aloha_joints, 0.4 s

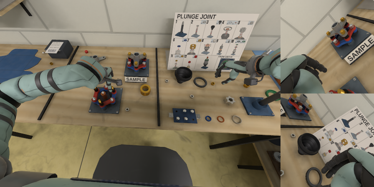R joints 66 100 -67 124 88 -47 44, 460 -323 163, 0 0 -100, 94 34 0, 25, tips 13 21 105, 18 58 106, 4 58 105. L joints 55 55 -49 134 80 -122 125, 437 157 132, 0 -2 -100, -99 -12 0, 50, tips 13 2 105, 13 -84 105, 5 -37 63. Torso joints 234. Base. Camera 138 3 543, 52 4 -86, 6 -100 -1
[0.964, 0.967, -0.852, 2.343, 1.392, -2.136, 2.177, 0.62, 0.013, 0.002, 0.105, 0.013, -0.084, 0.105, 0.005, -0.037, 0.063, 1.144, 1.744, -1.164, 2.163, 1.531, -0.816, 0.771, 0.31, 0.013, 0.021, 0.105, 0.018, 0.058, 0.106, 0.004, 0.058, 0.105, 0.234, 0.000, 0.000, 0.000]

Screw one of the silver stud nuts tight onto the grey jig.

[0.828, 0.938, -0.857, 2.361, 1.151, -1.772, 1.621, 0.28, 0.013, -0.018, 0.105, 0.013, -0.065, 0.106, 0.005, -0.036, 0.063, 1.144, 1.744, -1.164, 2.163, 1.531, -0.816, 0.771, 0.32, 0.013, 0.020, 0.105, 0.018, 0.058, 0.106, 0.004, 0.058, 0.105, 0.234, 0.000, 0.000, 0.000]
